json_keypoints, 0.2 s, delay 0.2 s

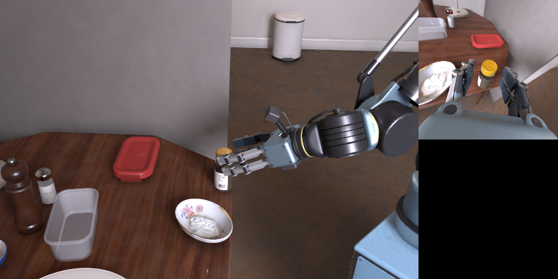R 583 406 102, 82 28 -49, 32 -95 -1, 65. Camera 29 980 645, 63 -56 -53, -66 -75 0
{"arm": {"points": [484.3, 372.5, 160.7, 569.5, 446.8, 102.1, 596.9, 366.1, 101.5]}}

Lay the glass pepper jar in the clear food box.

{"arm": {"points": [492.4, 374.8, 150.0, 577.5, 448.7, 90.9, 604.7, 367.9, 90.5]}}
